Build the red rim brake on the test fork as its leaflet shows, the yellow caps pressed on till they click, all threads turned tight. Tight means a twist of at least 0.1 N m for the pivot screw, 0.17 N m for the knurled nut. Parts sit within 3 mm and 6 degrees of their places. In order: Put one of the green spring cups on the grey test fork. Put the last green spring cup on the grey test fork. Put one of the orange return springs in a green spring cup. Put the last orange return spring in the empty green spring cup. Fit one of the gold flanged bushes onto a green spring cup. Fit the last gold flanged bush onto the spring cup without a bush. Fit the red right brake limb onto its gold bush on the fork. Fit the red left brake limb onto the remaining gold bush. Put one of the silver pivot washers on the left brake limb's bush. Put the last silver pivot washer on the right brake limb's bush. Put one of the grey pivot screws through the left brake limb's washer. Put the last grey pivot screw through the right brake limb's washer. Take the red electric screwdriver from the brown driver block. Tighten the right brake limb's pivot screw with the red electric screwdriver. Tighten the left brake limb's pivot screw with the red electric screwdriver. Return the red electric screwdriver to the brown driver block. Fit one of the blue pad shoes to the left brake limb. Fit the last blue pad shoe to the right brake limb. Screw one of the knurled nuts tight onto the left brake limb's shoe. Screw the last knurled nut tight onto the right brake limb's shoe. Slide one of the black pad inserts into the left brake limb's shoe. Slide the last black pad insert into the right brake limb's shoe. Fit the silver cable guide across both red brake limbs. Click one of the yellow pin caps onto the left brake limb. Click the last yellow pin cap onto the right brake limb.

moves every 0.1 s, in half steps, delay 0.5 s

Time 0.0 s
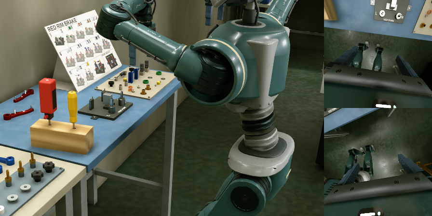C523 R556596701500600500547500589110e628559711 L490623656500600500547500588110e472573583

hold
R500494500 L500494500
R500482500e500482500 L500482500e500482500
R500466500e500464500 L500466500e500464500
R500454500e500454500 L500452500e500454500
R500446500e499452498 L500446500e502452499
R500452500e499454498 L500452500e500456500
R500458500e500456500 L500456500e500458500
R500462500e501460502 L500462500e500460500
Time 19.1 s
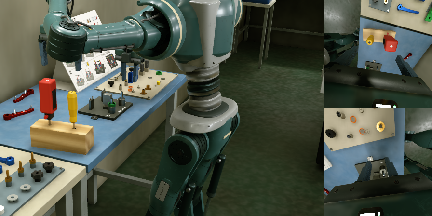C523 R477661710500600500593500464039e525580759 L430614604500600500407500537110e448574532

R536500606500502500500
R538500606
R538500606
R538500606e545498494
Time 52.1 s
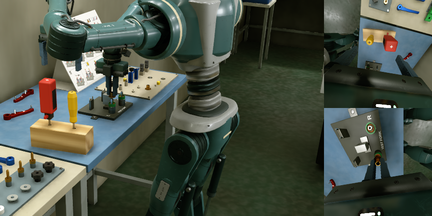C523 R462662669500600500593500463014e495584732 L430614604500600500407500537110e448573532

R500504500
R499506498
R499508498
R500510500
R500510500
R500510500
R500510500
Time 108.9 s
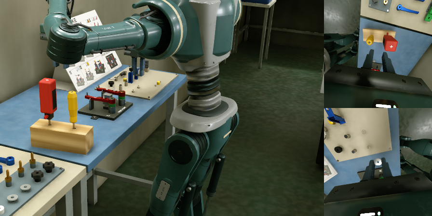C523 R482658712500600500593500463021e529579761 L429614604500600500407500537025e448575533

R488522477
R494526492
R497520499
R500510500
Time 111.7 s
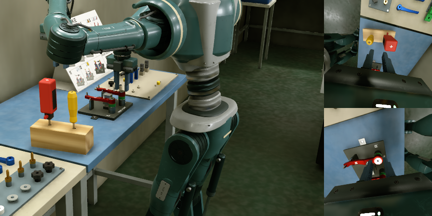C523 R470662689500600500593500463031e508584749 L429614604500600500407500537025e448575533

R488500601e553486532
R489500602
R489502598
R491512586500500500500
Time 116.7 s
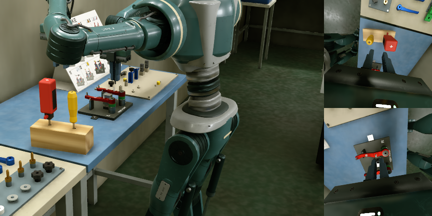C523 R463654687500600500593500463010e507580748 L430614604500600500407500537025e448576533

R501522491e493514490
R499516498e498510496 Le502494499
R500510500
hold
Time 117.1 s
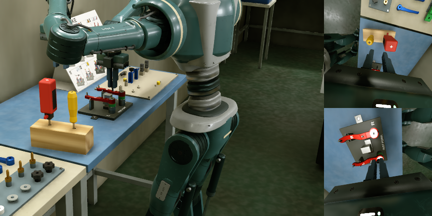C523 R462655671500600500593500463010e496581736 L430614604500600500407500537025e448576533

R500502500
hold
hold
hold
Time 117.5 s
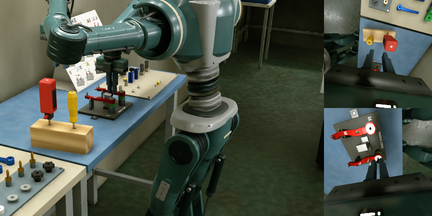C523 R462659669500600500593500463010e494583734 L429614604500600500407500537025e448576533

hold
R499504498
R499506498
R499506498
R500506500
R500506500
R500506500
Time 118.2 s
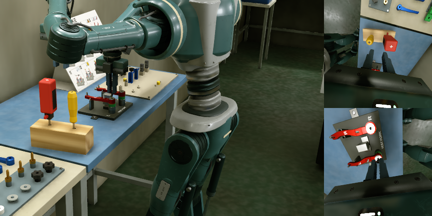C523 R462660669500600500593500463010e494584734 L430614604500600500407500537025e448575533

R502506499
R502506499
R500508500
R500508500
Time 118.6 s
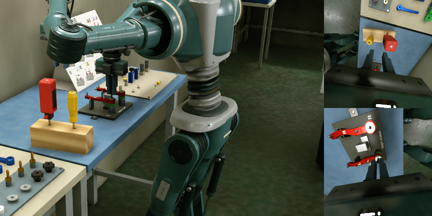C523 R462661669500600500593500463010e494585733 L430614604500600500407500537025e448575533

R500506500
R500504500
hold
hold
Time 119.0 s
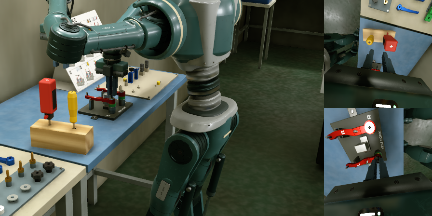C523 R462662669500600500593500463010e494585733 L430614604500600500407500537025e448575533

R500502500500500500510
hold
hold
hold
R499490503
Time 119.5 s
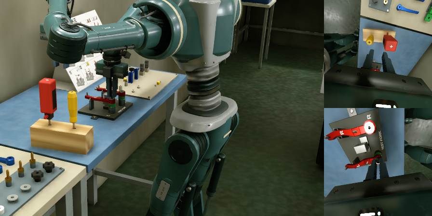C523 R462663669500600500593500463010e494586733 L430614604500600500407500537025e448575533

R500476506
R501470517
R504478531
R506488550500500500504
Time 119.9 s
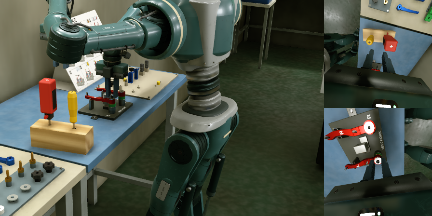C523 R462664669500600500593500463020e494586733 L429614604500600500407500537025e448575533

R506496567
R507500584
R510500596
R510500602
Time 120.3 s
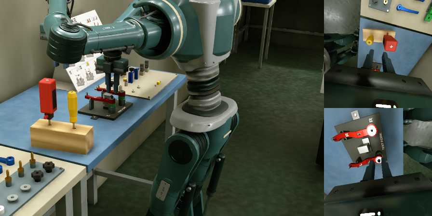C523 R462659671499600500593500463020e495584735 L429614604500600500407500537025e448575533

R512500606
R511500604
R511500604e565488540
R509500605e561486531
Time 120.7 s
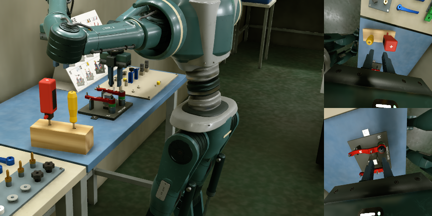C523 R464658687499600500593500463024e503582745 L429614604500600500407500537025e448575533

R509500605
R510500600
R511502593
R507510579
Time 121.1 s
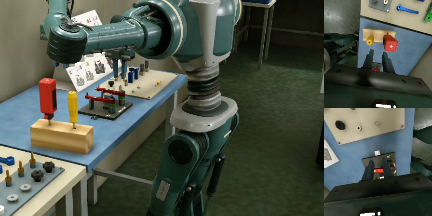C523 R466658709499600500593500463024e518580756 L430614604500600500407500537025e448575533

R506522567
R506536550
R502548532
R501550517
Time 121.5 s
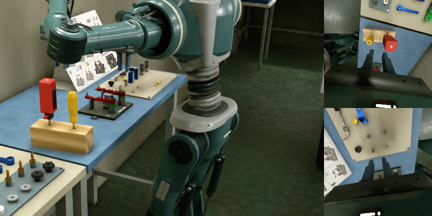C523 R469658732500600500593500463024e532579763 L430614604500600500407500537025e448575533

R500538504500500500500
R500526500
R499514498
hold
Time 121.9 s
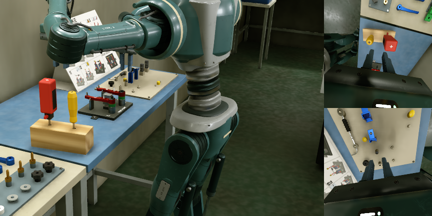C523 R471665745500600500593500463024e538582764 L430614604500600500407500537025e448575533

hold
R500500500
hold
hold
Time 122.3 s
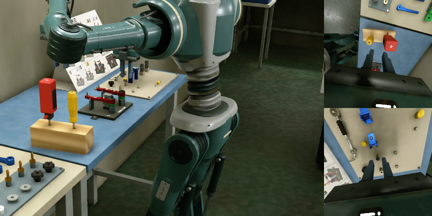C523 R471671746500600500593500463024e537585764 L429614604500600500407500537025e448575533

hold
R500508500
R500516500
R500518500
R501516502
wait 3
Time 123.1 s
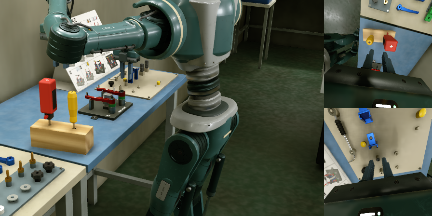C523 R471673746500600500593500463024e536585764 L430614604500600500407500537025e448575533

R500500500500500500477
hold
hold
hold
